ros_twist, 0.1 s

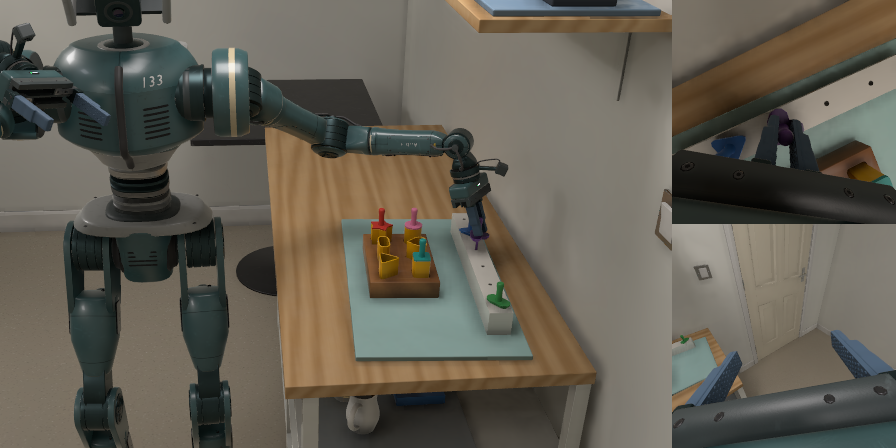R 446 -26 1347, 61 72 -32, 79 -57 23, 110. L 43 774 921, 23 27 -93, 76 -64 0, 14. Base. Camera 1718 244 1797, -89 10 -45, 10 99 2

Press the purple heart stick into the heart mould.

right_twist: {linear: {x: 0.000, y: 0.000, z: 0.000}, angular: {x: 0.00, y: 0.00, z: 0.00}}
right_gripper: {position: 0.110}
left_twist: {linear: {x: -0.004, y: -0.030, z: 0.149}, angular: {x: 0.00, y: -0.01, z: 0.37}}
left_gripper: {position: 0.000}
cmd_vel: {linear: {x: 0.000, y: 0.000}, angular: {z: 0.00}}
